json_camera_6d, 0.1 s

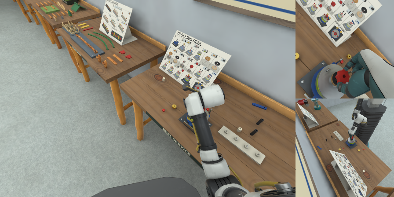R 271 47 707, -1 65 76, 56 -63 54, 16, tips 14 26 124, 14 68 125, 7 45 63, -10 43 56, -22 42 51. Base. Camera 1555, 0 -65 -76
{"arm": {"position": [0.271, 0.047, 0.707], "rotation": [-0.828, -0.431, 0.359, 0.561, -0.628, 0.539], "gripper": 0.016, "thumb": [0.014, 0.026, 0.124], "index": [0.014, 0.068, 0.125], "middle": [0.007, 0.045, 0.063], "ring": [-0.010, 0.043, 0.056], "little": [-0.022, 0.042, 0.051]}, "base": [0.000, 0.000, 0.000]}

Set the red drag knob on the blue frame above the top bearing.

{"arm": {"position": [0.272, 0.048, 0.707], "rotation": [-0.782, -0.470, 0.410, 0.624, -0.590, 0.513], "gripper": 0.001, "thumb": [0.017, 0.051, 0.116], "index": [0.019, 0.040, 0.115], "middle": [0.007, 0.045, 0.063], "ring": [-0.011, 0.043, 0.056], "little": [-0.022, 0.042, 0.051]}, "base": [0.000, 0.000, 0.000]}
